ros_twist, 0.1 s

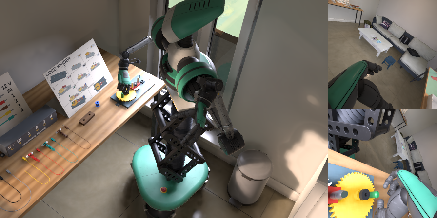R 268 -251 76, 33 6 -94, -13 99 1, 17, tips 17 25 106, 17 69 108, 7 43 74, -10 41 65, -21 39 60. L 222 502 569, 85 -1 -53, 8 -98 15, 96, tips 15 12 123, 21 -106 124, 4 -106 125, -13 -107 122, -28 -104 102. Base. Camera 621 1323 1613, -26 -65 -72, -95 30 8

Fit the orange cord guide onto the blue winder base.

right_twist: {linear: {x: 0.012, y: -0.131, z: 0.157}, angular: {x: -0.24, y: 0.24, z: -0.44}}
right_gripper: {position: 0.017}
right_thumb: {thumb_x: 0.000, thumb_y: 0.000, thumb_z: 0.000}
right_index: {index_x: 0.000, index_y: 0.000, index_z: 0.000}
right_middle: {middle_x: 0.000, middle_y: 0.000, middle_z: 0.000}
right_ring: {ring_x: 0.000, ring_y: 0.000, ring_z: 0.000}
right_little: {little_x: 0.000, little_y: 0.000, little_z: 0.000}
left_twist: {linear: {x: 0.000, y: 0.000, z: 0.000}, angular: {x: 0.00, y: 0.00, z: 0.00}}
left_gripper: {position: 0.096}
left_thumb: {thumb_x: 0.000, thumb_y: 0.000, thumb_z: 0.000}
left_index: {index_x: 0.000, index_y: 0.000, index_z: 0.000}
left_middle: {middle_x: 0.000, middle_y: 0.000, middle_z: 0.000}
left_ring: {ring_x: 0.000, ring_y: 0.000, ring_z: 0.000}
left_little: {little_x: 0.000, little_y: 0.000, little_z: 0.000}
cmd_vel: {linear: {x: 0.000, y: 0.000}, angular: {z: 0.00}}
